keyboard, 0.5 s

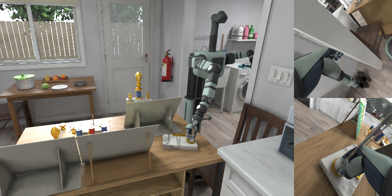R 299 665 1069, 10 93 -34, -95 0 -30, 14, tips 4 24 102, 11 65 106, 5 38 53, -8 36 47. L 1007 458 1766, 1 100 0, 19 0 98, 81, tips 13 10 103, 18 -89 104, 3 -90 105, -11 -90 102. Base. Camera 1507, 0 34 94, 100 -1 0

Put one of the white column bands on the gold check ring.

R> d7 f1 s8 x14
